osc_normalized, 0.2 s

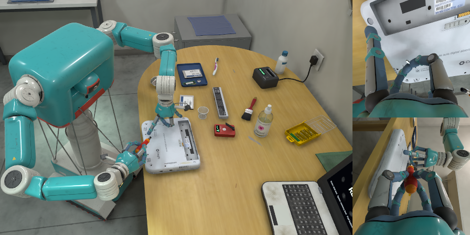R 522 -197 852, -3 98 -19, 70 16 70, 17, tips 0 -16 122, 14 0 122, 0 14 122, -16 0 122. L 526 -4 805, 0 1 -100, 91 -42 0, 0, tips 0 5 111, 83 0 119, 0 -6 111, -87 0 116. Base. Camera 921 -764 1674, -30 65 -69, 90 44 3

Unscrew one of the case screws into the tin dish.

[0.000, 0.000, 0.000, 0.000, 0.000, 0.000, 0.97, 0.000, 0.000, 0.000, 0.000, 0.000, 0.000, 0.000, 0.000, 0.000, 0.000, 0.000, 0.000, -0.008, 0.002, 0.004, -0.010, 0.010, -0.448, 1.00, 0.000, 0.000, 0.000, 0.000, 0.000, 0.000, 0.000, 0.000, 0.000, 0.000, 0.000, 0.000, 0.000, 0.000, 0.000]
